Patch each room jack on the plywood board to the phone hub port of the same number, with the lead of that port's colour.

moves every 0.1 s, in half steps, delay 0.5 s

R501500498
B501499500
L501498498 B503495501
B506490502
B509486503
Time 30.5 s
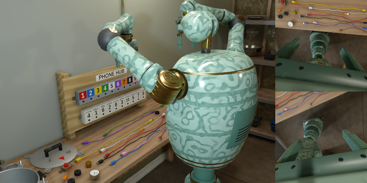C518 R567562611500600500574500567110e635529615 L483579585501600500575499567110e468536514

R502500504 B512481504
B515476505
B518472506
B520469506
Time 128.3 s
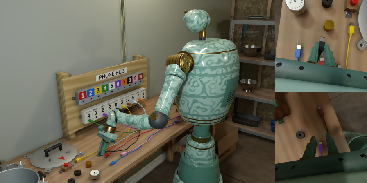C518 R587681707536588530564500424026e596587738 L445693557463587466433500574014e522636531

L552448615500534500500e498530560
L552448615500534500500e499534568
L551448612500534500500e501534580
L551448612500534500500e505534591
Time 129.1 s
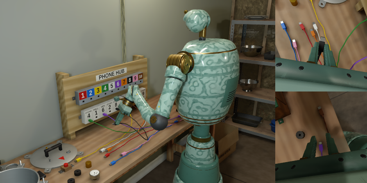C518 R587681707536588530564500424026e596587738 L466669604451586487476501597014e523646550

L551448612502534501500e553504626
L551448612500534500500e558492623
L551448612499534502500e539480608
L550448611500534503500e509474589
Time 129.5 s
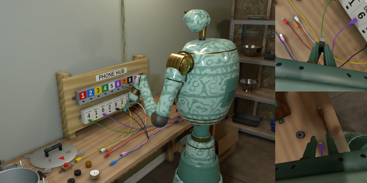C518 R587681707536588530564500424026e596587738 L477658628448586499500502600014e527652573

L544456615502534501500e484470574
L537466621501536498500
L520486626500536500500
L503506625502534501500
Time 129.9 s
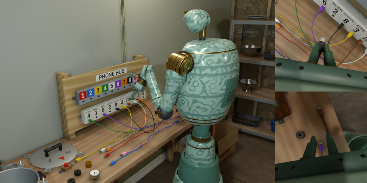C518 R587681707536588530564500424026e596587738 L487647652450586512525502597014e537650599

L485518608503528500500
L474520587502522497500
L474514558502514497500
L479506532503506500500
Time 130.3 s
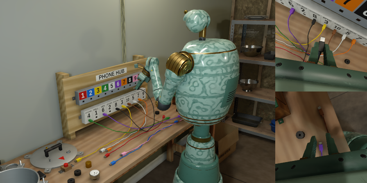C518 R587681707536588530564500424026e596587738 L495640678453585523549503587014e531643614

L486502512
hold
hold
hold
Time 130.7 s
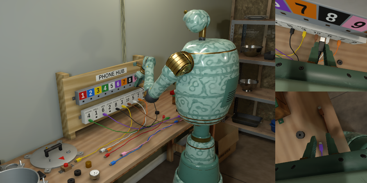C518 R587681707536588530565500424026e596587738 L491643698458585531563503578014e515633618

hold
L496502502
L492502507501500498500
L491502508
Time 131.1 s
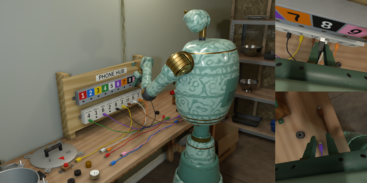C518 R587681707536588530564500424026e596587738 L489643699458585532563502577014e513631618

L489502507
L489502507
L489502507
L489502507
L491500508
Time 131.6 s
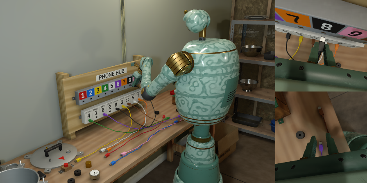C518 R587681707536588530564500424026e596587738 L488644701459585532563501577014e512631619

L488500508
L486500512
L482500513
L482500513
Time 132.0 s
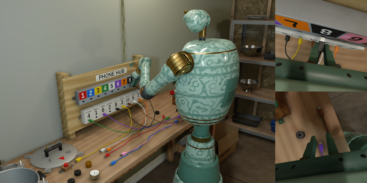C518 R587681707536588530564500424026e596587738 L485644702459585532563501577014e511629619

L479502517
L476502517
L476502517
hold
